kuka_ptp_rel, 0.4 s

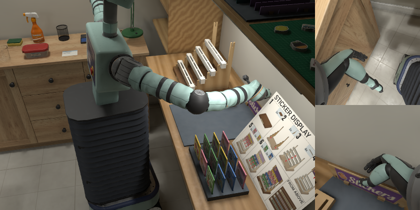R joints 65 68 -61 69 121 -40 32, 653 -320 970, 8 61 -79, 99 -14 0, 29, tips 13 19 105, 17 60 106, 3 60 106. L joints 27 107 -109 129 6 -28 165, 68 430 752, -24 -52 -82, -34 -74 57, 81, tips 13 10 103, 18 -89 104, 3 -90 105. Torso joints 252. Base. Camera -162 -1284 1844, 24 75 -62, 95 -32 -1

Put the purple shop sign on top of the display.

R: PTP_REL {A1 -3.17, A2 -2.71, A3 1.29, A4 -2.48, A5 -0.18, A6 1.92, A7 -3.91}
R: GRIP(12.7)
R: SET_thumb({thumb_x -0.1, thumb_y 9.3, thumb_z -0.9})
R: SET_index({index_x 0.0, index_y -8.1, index_z -0.9})
R: SET_middle({middle_x 0.0, middle_y -6.5, middle_z -0.5})
